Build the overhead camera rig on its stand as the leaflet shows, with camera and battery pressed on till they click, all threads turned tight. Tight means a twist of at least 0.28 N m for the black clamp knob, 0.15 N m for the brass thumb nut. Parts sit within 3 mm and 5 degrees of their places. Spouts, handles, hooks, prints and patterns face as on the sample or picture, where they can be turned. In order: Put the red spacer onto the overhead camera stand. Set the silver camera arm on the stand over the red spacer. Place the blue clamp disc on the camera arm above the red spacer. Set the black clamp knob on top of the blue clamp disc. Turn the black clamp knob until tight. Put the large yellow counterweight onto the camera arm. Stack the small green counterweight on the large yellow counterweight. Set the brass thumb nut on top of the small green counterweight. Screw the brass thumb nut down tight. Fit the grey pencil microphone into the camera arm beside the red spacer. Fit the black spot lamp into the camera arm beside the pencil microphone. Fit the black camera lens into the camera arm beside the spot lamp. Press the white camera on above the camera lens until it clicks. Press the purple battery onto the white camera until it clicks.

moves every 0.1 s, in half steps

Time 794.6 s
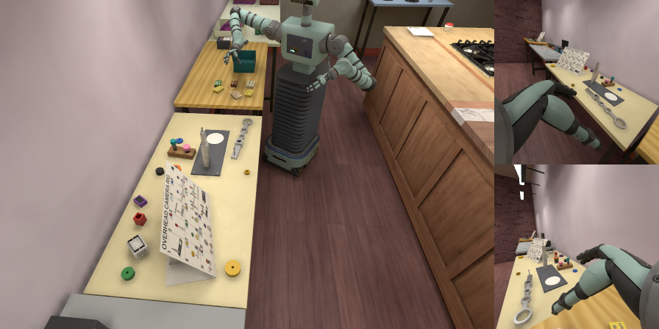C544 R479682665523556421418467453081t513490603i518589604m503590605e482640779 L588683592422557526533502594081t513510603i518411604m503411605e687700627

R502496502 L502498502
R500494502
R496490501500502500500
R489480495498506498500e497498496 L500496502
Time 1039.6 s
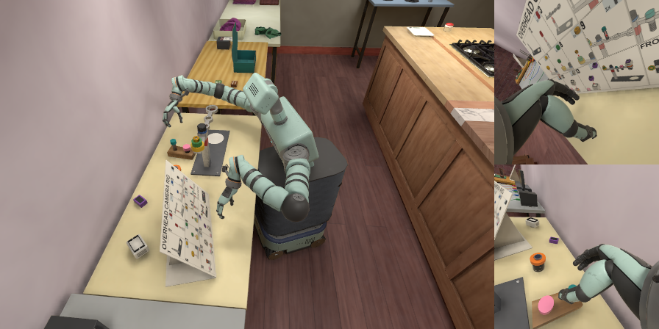C544 R405704531529586457417500444051t513508604i518571605m503571606e459699610 L478727414507600496556499583059t513497605i518425605m503425606e540678380

R456586488502484502500
R466566490502488502500
R477542495502492502500
R490520499
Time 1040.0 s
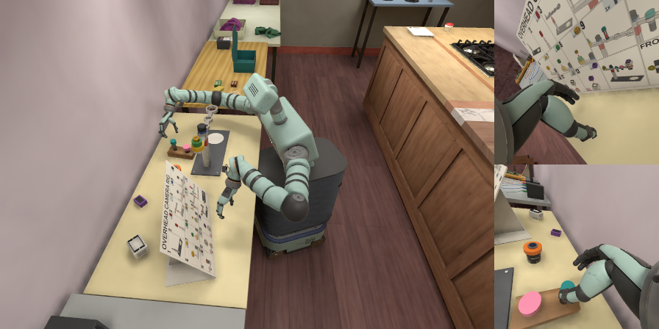C544 R398717529532586461422501437051t513508604i518571605m503571606e456708604 L478727413507600496556499583059t513497605i518425605m503425606e540678380

R500504500
hold
hold
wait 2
R502496500
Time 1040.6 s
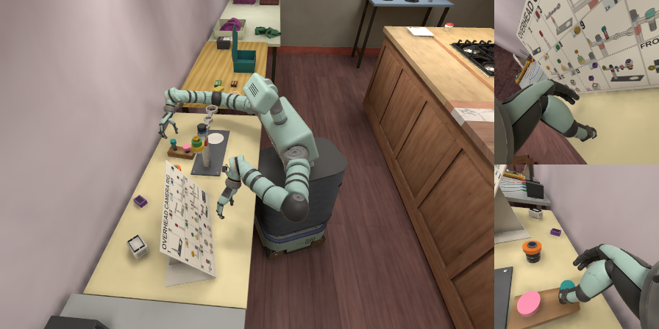C544 R398718529532586461422501438051t513508604i518571605m503571606e456708603 L478727413507600496556499583059t513497605i518425605m503425606e540678380

R500496500
hold
hold
hold
R506514499498500502500
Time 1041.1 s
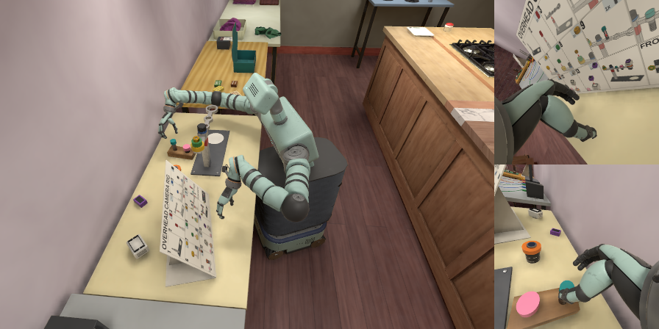C544 R398718529532586461422501438051t513508604i518571605m503571606e455708603 L478727413507600496556499583059t513497605i518425605m503425606e540678380

R506530499t500503500i500497500m500497500
R504534501t500504500i500498500m500498500
R504530499t500509500i500495500m500497500
R502526500t500504500m500496500
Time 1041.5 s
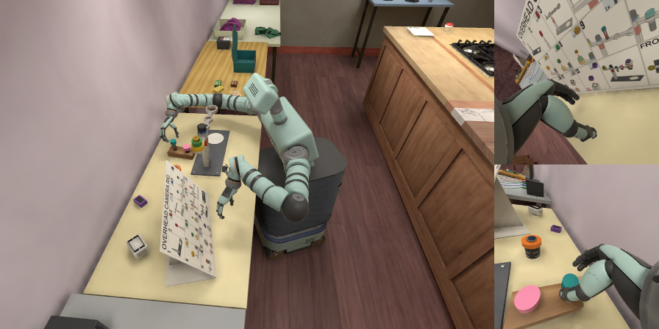C544 R399725529531586461422500438045t513512604i518568605m503569606e457713604 L478727414507600496556499583059t513497605i518425605m503425606e540678380

R502520500i500498500m500498500
R502510502t500506499i500495499m500496499
R502502502t500501500i500499500m500499500
Rt500505499i500496499m500497499
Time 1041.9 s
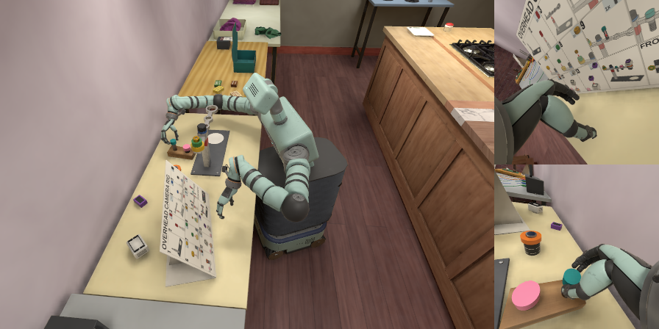C544 R399728529531586460422500438035t513517604i518564605m503565605e457714605 L478727413507600496556499583059t513497605i518425605m503425606e540678380

Rt500501500i500498500m500497500
Rt500503500i500496500m500495500
Ri500496501
Rt500503500m500495500
Rt500503500i500495500m500495500
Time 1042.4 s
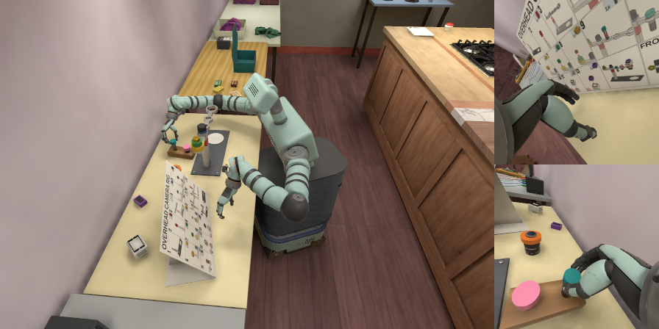C544 R399728529531586461422500438029t513519604i518560606m503560605e457714605 L478727413507600496556499583059t513497605i518425605m503425606e540678380

Rt500498500i500499500m500495500
Rt500501500i500497499m500500499
Rt501507499i500495499m500499499
Rt501513497i500492498m500499499
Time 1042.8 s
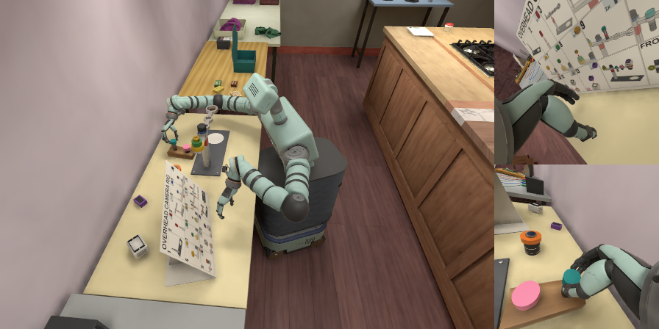C544 R399728529531586461422500438027t513518604i518558605m503558605e457714605 L478727413507600496556499583059t513497605i518425605m503425606e540678380

Rt501513497m500497499
Ri499492498m500496499
Ri499491498
hold
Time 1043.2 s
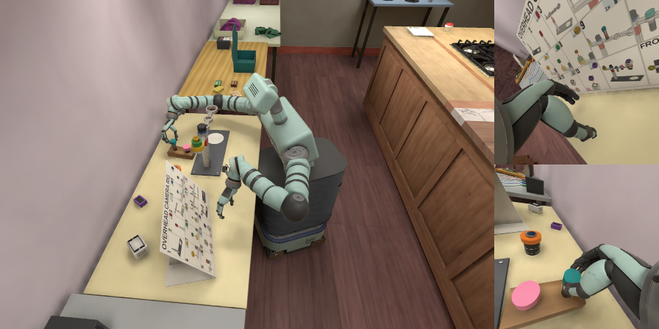C544 R399728529531586461422500438025t513520604i518558605m503558605e457714605 L478727413507600496556499583059t513497605i518425605m503425606e540678380

hold
R502482500
R502466500
R504458499
